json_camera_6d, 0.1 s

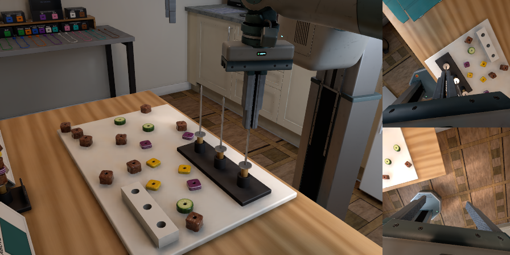R -82 -433 1285, -1 89 46, -17 -45 88, 128. L 124 -12 695, -1 89 46, -99 5 -13, 4. Base. Camera 496, 1 -89 -46
{"right": {"position": [-0.082, -0.433, 1.285], "rotation": [-0.986, 0.069, -0.152, -0.167, -0.451, 0.877], "gripper": 0.128}, "left": {"position": [0.124, -0.012, 0.695], "rotation": [0.140, 0.458, -0.878, -0.990, 0.053, -0.131], "gripper": 0.004}, "base": [0.000, 0.000, 0.000]}

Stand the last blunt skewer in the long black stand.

{"right": {"position": [-0.082, -0.433, 1.285], "rotation": [-0.986, 0.069, -0.152, -0.167, -0.450, 0.877], "gripper": 0.128}, "left": {"position": [0.124, -0.011, 0.696], "rotation": [0.140, 0.456, -0.879, -0.990, 0.055, -0.129], "gripper": 0.000}, "base": [0.000, 0.000, 0.000]}
